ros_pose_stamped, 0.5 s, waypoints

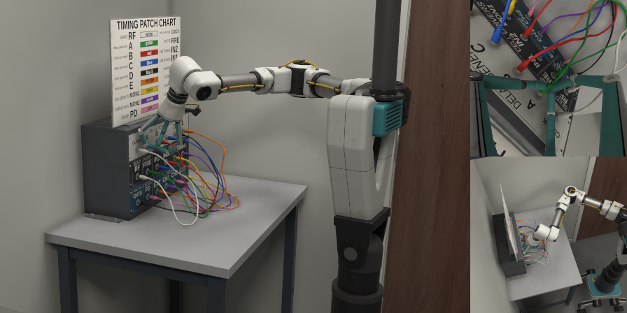R 710 -123 182, 45 -6 -89, -43 86 -27, 6, tips 0 -11 166, 6 6 166, -4 8 166. Base. Camera -415 1269 656, 50 -83 -26, -85 -52 2
pose: {position: {x: 0.7101, y: -0.1227, z: 0.1823}, orientation: {x: -0.249, y: 0.940, z: -0.087, w: 0.215}}
gripper: {position: 0.0064}
thumb: {thumb_x: 0.0000, thumb_y: -0.0111, thumb_z: 0.1663}
index: {index_x: 0.0058, index_y: 0.0064, index_z: 0.1660}
middle: {middle_x: -0.0041, middle_y: 0.0080, middle_z: 0.1665}
base: {forward: 0.0000, left: 0.0000, turn_left: 0.000}

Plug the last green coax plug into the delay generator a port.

pose: {position: {x: 0.7128, y: -0.1166, z: 0.1836}, orientation: {x: -0.267, y: 0.928, z: -0.093, w: 0.242}}
gripper: {position: 0.0000}
thumb: {thumb_x: 0.0000, thumb_y: -0.0019, thumb_z: 0.1620}
index: {index_x: -0.0005, index_y: 0.0000, index_z: 0.1618}
middle: {middle_x: 0.0001, middle_y: -0.0003, middle_z: 0.1612}
base: {forward: 0.0002, left: 0.0000, turn_left: 0.000}
